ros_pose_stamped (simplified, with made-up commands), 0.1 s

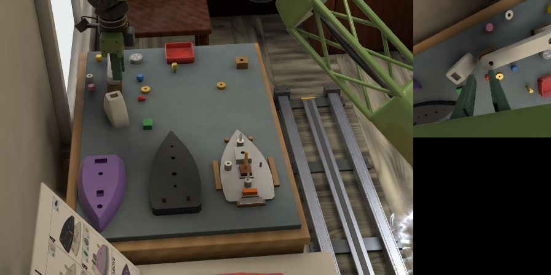R 1052 74 93, -1 0 -100, 65 -76 0, 26. Base. Camera -36 906 1054, 53 -55 -65, -72 -69 0
pose: {position: {x: 1.0517, y: 0.0743, z: 0.0930}, orientation: {x: -0.937, y: -0.349, z: 0.006, w: 0.001}}
gripper: {position: 0.0258}
base: {forward: 0.0000, left: 0.0000, turn_left: 0.000}

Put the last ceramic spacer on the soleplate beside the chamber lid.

pose: {position: {x: 1.1013, y: 0.0730, z: 0.0920}, orientation: {x: -0.947, y: -0.320, z: 0.001, w: 0.001}}
